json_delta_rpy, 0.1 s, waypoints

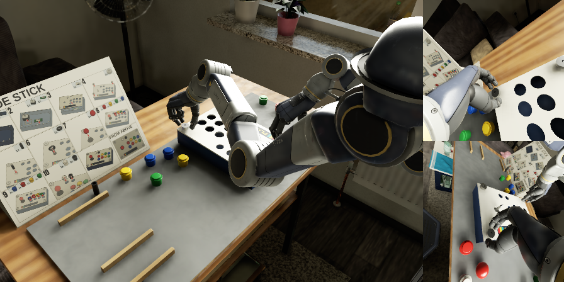R 357 -130 81, 1 -1 -100, 55 84 0, 30, tips 15 24 124, 24 70 126, 6 70 125, -10 40 62, -22 40 57. L 621 30 84, -1 -1 -100, -99 -11 1, 30, tips 15 -24 124, 23 -69 125, 6 -69 125, -10 -40 63, -21 -39 58. Base. Camera -35 630 715, 53 -58 -62, -73 -68 2

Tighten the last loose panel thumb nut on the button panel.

{"right": {"position": {"x": -0.4, "y": -0.4, "z": -0.1}, "rotation": {"roll": 0.0, "pitch": 0.5, "yaw": 33.0}, "grip": 0.18, "thumb": {"thumb_x": 0.1, "thumb_y": 6.7, "thumb_z": 0.5}, "index": {"index_x": 0.1, "index_y": -8.7, "index_z": 0.0}, "middle": {"middle_x": 0.0, "middle_y": -8.2, "middle_z": 0.3}, "ring": {"ring_x": 0.0, "ring_y": 0.2, "ring_z": 3.7}, "little": {"little_x": 1.0, "little_y": -0.6, "little_z": 2.5}}, "left": {"position": {"x": 1.4, "y": 1.6, "z": -2.1}, "rotation": {"roll": 0.7, "pitch": 0.0, "yaw": 33.3}, "grip": 0.20, "thumb": {"thumb_x": 0.0, "thumb_y": -5.0, "thumb_z": 0.0}, "index": {"index_x": 0.1, "index_y": 5.5, "index_z": 0.1}, "middle": {"middle_x": 0.0, "middle_y": 6.2, "middle_z": 0.0}, "ring": {"ring_x": 0.0, "ring_y": -0.2, "ring_z": 3.2}, "little": {"little_x": 0.5, "little_y": 0.2, "little_z": 2.0}}, "base": {"forward": -0.2, "left": 0.2, "turn_left": 0.0}}
